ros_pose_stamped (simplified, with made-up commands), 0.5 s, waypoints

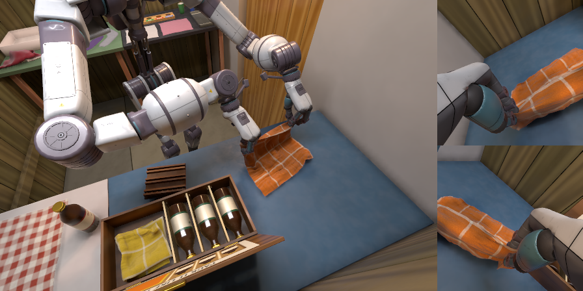R 619 -13 110, 0 0 -100, 98 -19 0, 0, tips 21 52 154, 30 66 156, 5 61 154. L 676 208 114, 1 0 -100, -98 19 -1, 0, tips 20 -46 154, 31 -60 154, 6 -62 153. Base. Camera 898 -389 717, -47 40 -79, 70 71 -6
right_pose: {position: {x: 0.6191, y: -0.0128, z: 0.1095}, orientation: {x: -0.772, y: -0.636, z: 0.001, w: 0.002}}
right_gripper: {position: 0.0000}
right_thumb: {thumb_x: 0.0212, thumb_y: 0.0524, thumb_z: 0.1536}
right_index: {index_x: 0.0298, index_y: 0.0658, index_z: 0.1558}
right_middle: {middle_x: 0.0047, middle_y: 0.0614, middle_z: 0.1543}
left_pose: {position: {x: 0.6762, y: 0.2081, z: 0.1144}, orientation: {x: -0.637, y: 0.770, z: -0.005, w: 0.004}}
left_gripper: {position: 0.0000}
left_thumb: {thumb_x: 0.0195, thumb_y: -0.0456, thumb_z: 0.1535}
left_index: {index_x: 0.0309, index_y: -0.0596, index_z: 0.1540}
left_middle: {middle_x: 0.0061, middle_y: -0.0617, middle_z: 0.1533}
base: {forward: 0.0000, left: 0.0000, turn_left: 0.000}

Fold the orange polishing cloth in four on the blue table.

right_pose: {position: {x: 0.7101, y: -0.0420, z: 0.0811}, orientation: {x: -0.744, y: -0.669, z: 0.001, w: 0.004}}
right_gripper: {position: 0.0002}
right_thumb: {thumb_x: 0.0253, thumb_y: 0.0831, thumb_z: 0.1403}
right_index: {index_x: 0.0284, index_y: 0.0430, index_z: 0.1457}
right_middle: {middle_x: 0.0064, middle_y: 0.0519, middle_z: 0.1494}
left_pose: {position: {x: 0.7484, y: 0.1808, z: 0.0824}, orientation: {x: -0.667, y: 0.745, z: -0.004, w: 0.006}}
left_thumb: {thumb_x: 0.0254, thumb_y: -0.0773, thumb_z: 0.1403}
left_index: {index_x: 0.0280, index_y: -0.0406, index_z: 0.1454}
left_middle: {middle_x: 0.0067, middle_y: -0.0535, middle_z: 0.1489}
base: {forward: 0.0000, left: 0.0001, turn_left: 0.000}
